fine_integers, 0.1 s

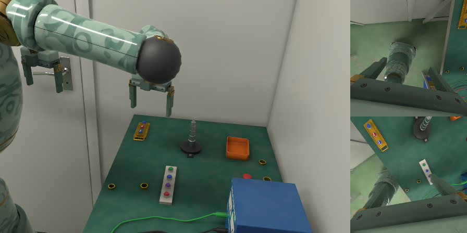R 340 -412 215, 0 0 -100, 0 -100 0, 110. L 280 -55 238, 0 0 -100, 0 -100 0, 110. Base. Camera -460 -794 673, 82 31 -48, 38 -92 6
33965,-41197,21458,31408,31,-16,11000,27986,-5542,23762,-31403,-9,19,11000,0,0,0

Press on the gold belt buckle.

33954,-41129,21486,31401,30,-2,11000,27976,-5502,23768,-31410,-8,12,11000,999,-4122,621
